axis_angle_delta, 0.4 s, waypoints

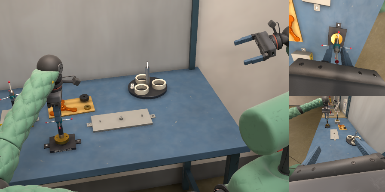R 710 -253 1141, 22 93 -28, 95 -15 26, 110. L 723 502 998, -1 0 -100, -98 20 0, 26. Camera -530 570 1863, 80 -26 -54, -32 -95 -1

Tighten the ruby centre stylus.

right position: 0.0 0.0 0.0
left position: 0.0 0.0 0.0; rotation: 0.01 0.00 1.00 48.1
